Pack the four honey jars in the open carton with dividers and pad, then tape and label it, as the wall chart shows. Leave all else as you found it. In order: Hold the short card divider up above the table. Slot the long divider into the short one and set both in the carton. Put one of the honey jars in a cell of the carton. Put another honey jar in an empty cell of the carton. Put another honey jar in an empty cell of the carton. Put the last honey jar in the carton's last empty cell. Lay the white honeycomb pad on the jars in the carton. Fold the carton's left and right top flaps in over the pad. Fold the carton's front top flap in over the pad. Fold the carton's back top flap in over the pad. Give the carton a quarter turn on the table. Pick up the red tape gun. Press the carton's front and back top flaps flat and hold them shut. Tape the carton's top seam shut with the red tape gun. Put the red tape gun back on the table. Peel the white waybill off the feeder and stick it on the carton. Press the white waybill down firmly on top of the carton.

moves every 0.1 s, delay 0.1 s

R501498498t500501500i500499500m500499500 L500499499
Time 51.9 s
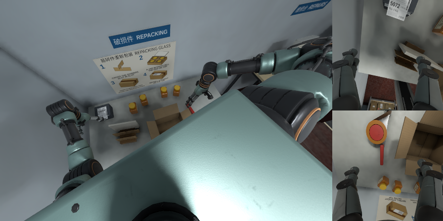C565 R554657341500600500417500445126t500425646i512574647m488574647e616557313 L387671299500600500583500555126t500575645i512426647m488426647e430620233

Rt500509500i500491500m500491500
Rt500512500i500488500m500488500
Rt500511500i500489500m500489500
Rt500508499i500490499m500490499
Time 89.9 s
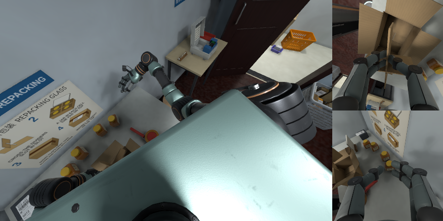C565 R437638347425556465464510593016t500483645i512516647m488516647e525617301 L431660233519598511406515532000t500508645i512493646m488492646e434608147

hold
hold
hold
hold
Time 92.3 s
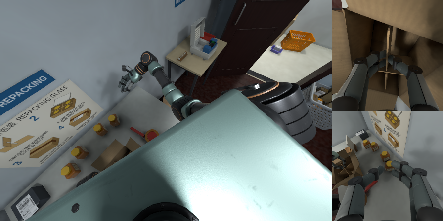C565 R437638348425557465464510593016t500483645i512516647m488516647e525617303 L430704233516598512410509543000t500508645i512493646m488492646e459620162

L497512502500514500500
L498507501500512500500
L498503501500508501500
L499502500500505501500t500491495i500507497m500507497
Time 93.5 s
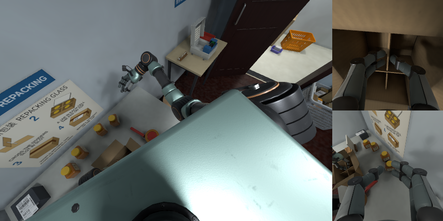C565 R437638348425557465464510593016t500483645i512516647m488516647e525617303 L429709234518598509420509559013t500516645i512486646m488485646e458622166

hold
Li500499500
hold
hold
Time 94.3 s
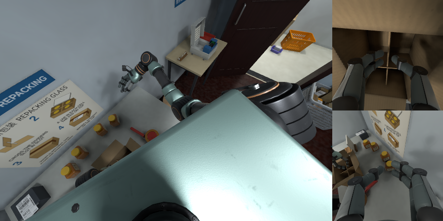C565 R437638348425557465464510593016t500483645i512516647m488516647e525617303 L428703234518598509420509559017t500517645i512484646m488483646e457622164

L487445498498499502500t500513500i500487500m500487500
L479445499497498502500t500521500i500479500m500480500
L463456501497497502500t500520500i500479500m500479500
L449471501496496502500m500486500
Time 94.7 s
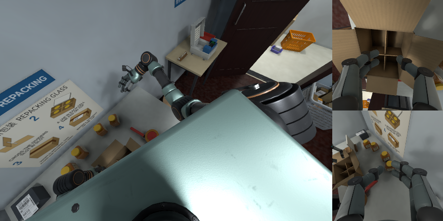C565 R437638348425557465464510593016t500483645i512516647m488516647e524617303 L418680234514599506418508557052t500536646i512466647m488466647e438616156

L440489501496494502500
L438503500496493503500
L438511500497492504500
L440513500498492505500t500501500
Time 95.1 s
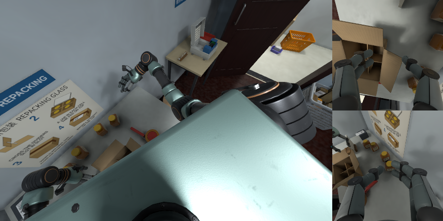C565 R437638348426557465464510593016t500483645i512516647m488516647e526617303 L393679233510599501413508548065t500541646i512459647m488460647e418610160

L439515500498490505500
L440515500498490505500
L441515501499490504500
L441515501499490504500
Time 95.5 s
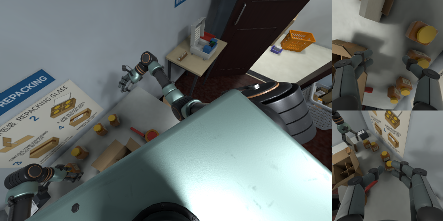C565 R437638348425557465464510593016t500483645i512516647m488516647e525617303 L370685233505600500407505537065t500542646i512459647m488460647e412611167

L442515500499490504500
L447514500500491504500
L462510500500494503500
L476506500500497502500
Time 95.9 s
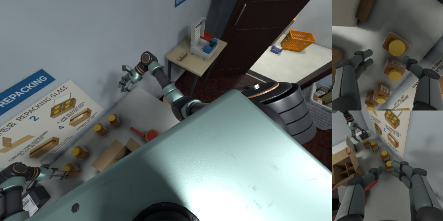C565 R438638347426557465464510593016t500483645i512516647m488516647e526617303 L345692233501600500403501523066t500542646i512459647m488459647e404612184

L490502500
L498499500500499501500
hold
hold
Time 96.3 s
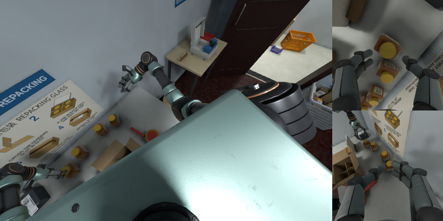C565 R437638347426557465464510593016t500483645i512516647m488516647e525617303 L341692233501600500402501521066t500542646i512459647m488459647e402611187

hold
hold
L502499500
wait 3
L502505500
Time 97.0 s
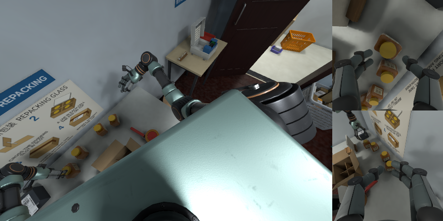C565 R437638347426557465464510593016t500483645i512516647m488516647e525617303 L342693233500600500402501521066t500542646i512459647m488459647e403611187

L501512501
L501519501
L501522501
L502521501t500496500i500503500m500503500
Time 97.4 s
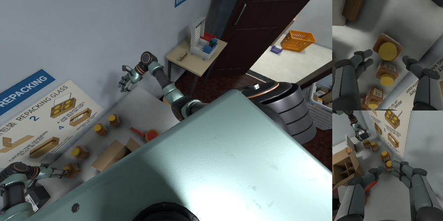C565 R437638347426557465464510593016t500483645i512516647m488516647e525617303 L342699234501600500402501521066t500542646i512459647m488459647e403613192

L501517500t500497500m500502500
L501511499t500495500i500504500m500504500
L502506499t500499500i500501500m500501500
Lt500501500
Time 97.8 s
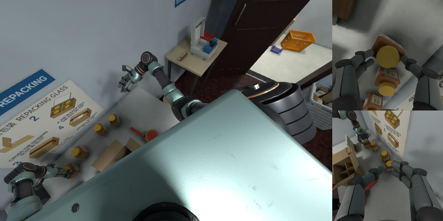C565 R437638347426557465464510593016t500483645i512516647m488516647e526617302 L342706234501600500402501521059t500538646i512462647m488462647e404614196

L501499500
Lt500496500i500504500m500504500
Lt500488500i500512500m500512500
Lt500488500i500512500m500512500
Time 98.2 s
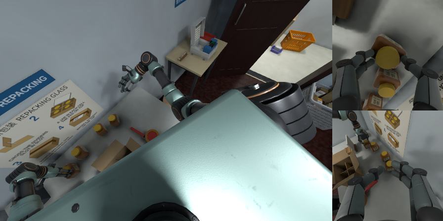C565 R437638347426557465464510593016t500483645i512516647m488516647e525617303 L342706234500600500402500521056t500537646i512464647m488464647e404614197

Lt500497500i500502500m500502500
L502499499t500491497i500505498m500505498
Lt500482494i500512496m500512496
Lt500476492i500517495m500517495
Lm500516496
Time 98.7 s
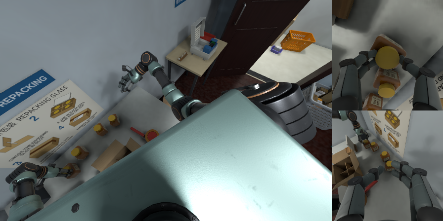C565 R438638347426557465464510593016t500483645i512516647m488516647e526617303 L342706234500600500402500521043t500531645i512470646m488471646e404614197

L502497500t500476492i500519495m500518495
L502492500
L502485500
L500476500
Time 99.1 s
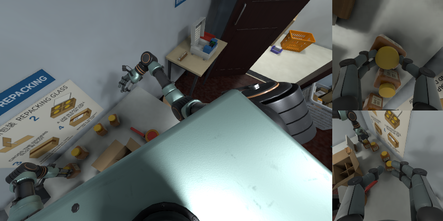C565 R438638347426557465464510593016t500483645i512516647m488516647e526617302 L342705234501600500402501521043t500530645i512470646m488471646e404614195

L501473500
L501478499
hold
hold
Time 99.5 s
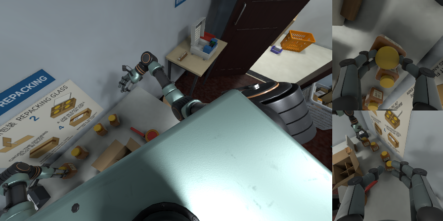C565 R438638347426557465464510593016t500483645i512516647m488516647e526617303 L342697234500600500402500521043t500530645i512470646m488471646e404613190

hold
hold
hold
L503484500500498500500
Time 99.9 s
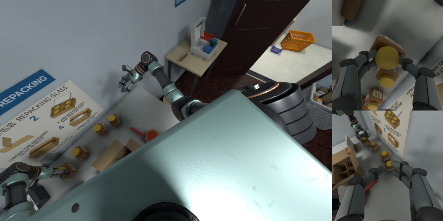C565 R438638347426557465464510593016t500483645i512516647m488516647e526617303 L342698234501600500402501521043t500530645i512470646m488471646e404613190

L505469499499495500500
L513454498498492500500
L525447497497488499500
L539448496497484499500
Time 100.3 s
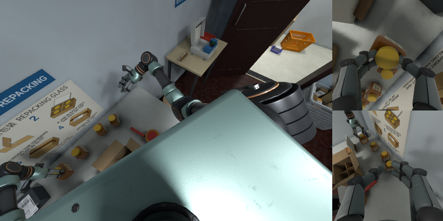C565 R438638347426557465464510593016t500483645i512516647m488516647e526617303 L347682233501600497401501510043t500530645i512470646m488471646e403609180

L550456495498481499500
L558468494498478499500
L563476493498476499500
L565484493499473499500
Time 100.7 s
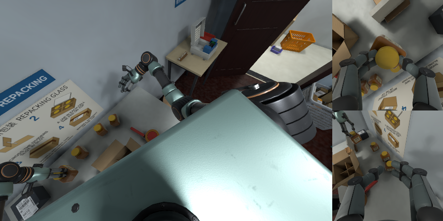C565 R438638348426557465464510593016t500483645i512516647m488516647e526617303 L369669232502600495402501480043t500530645i512470646m488471646e403601164

L566488494500470500500
L564489494501469501500
L562489494501468501500
L562489493501467501500
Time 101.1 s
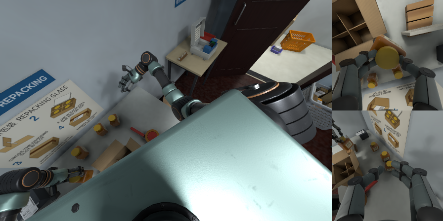C565 R438638348426557465464510593016t500483645i512516647m488516647e526617303 L392665230502600497416500446043t500530645i512470646m488471646e406598155

L559491494501468501500
L554493495501471501500
L550496495501473501500
L544499496500477501500
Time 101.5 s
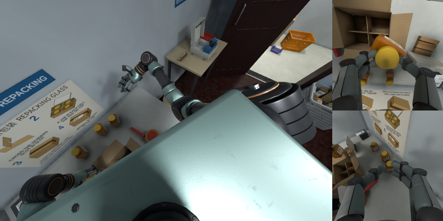C565 R437638348426557465464510593016t500483645i512516647m488516647e525617303 L417663227501600499452500413043t500530645i512470646m488471646e431608150

L539503497500480501500
L535510497500482501500
L530517497500483501500
L521520497500485501500
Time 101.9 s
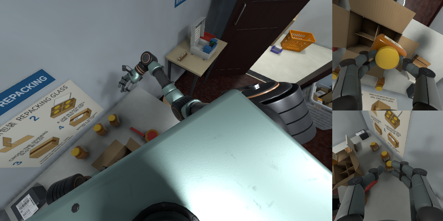C565 R437638348425557465464510593016t500483645i512516647m488516647e525617303 L431667226500600499477499403043t500530645i512470646m488471646e467615156

L513521498500488501500
L505514499500494501500
hold
hold
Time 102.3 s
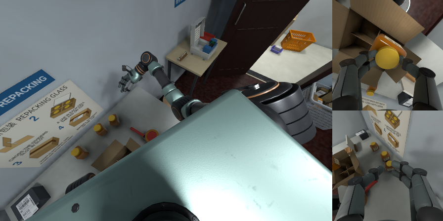C565 R437638348425557465464510593016t500483645i512516647m488516647e525617303 L434674226499600499488499401043t500530645i512470646m488471646e478614160

hold
hold
hold
L501505499
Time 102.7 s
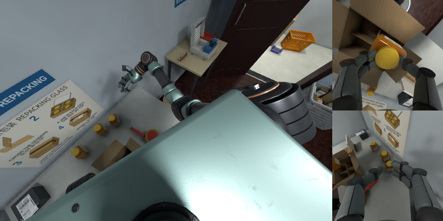C565 R437638348425557465464510593016t500483645i512516647m488516647e525617303 L434674226499600499488499401043t500530645i512470646m488471646e478614160

L500514499
L500524499
L500531500
L501534500
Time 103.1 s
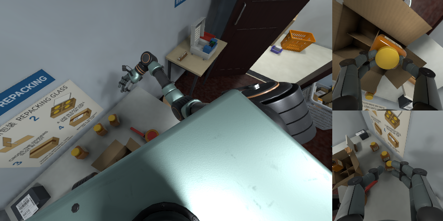C565 R437638348426557465464510593016t500483645i512516647m488516647e525617303 L434684226499600499488499401043t500530645i512470646m488471646e477615160

L501534500500500500500
L501534499
L501532499
L501523499
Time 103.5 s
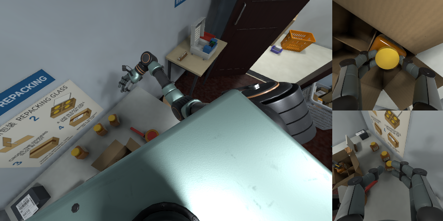C565 R437638348425557465464510593016t500483645i512516647m488516647e525617303 L434700226499600499488499401043t500530645i512470646m488471646e476617163

L501514499
L501507500
L501504500t500482495i500514497m500514497
Lt500494499i500505499m500505499
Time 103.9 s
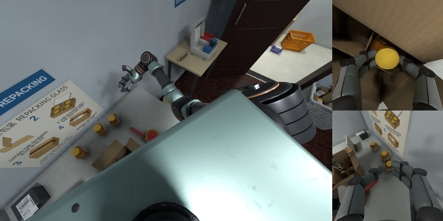C565 R437638348425557465464510593016t500483645i512516647m488516647e525617303 L434705226499600499488499401043t500531645i512470646m488471646e476618164

Lt500501500i500499500m500499500
Lt500502500i500498500m500498500
Lt500502500i500496500m500496500
Lt500503500i500496500m500496500
Li500497500
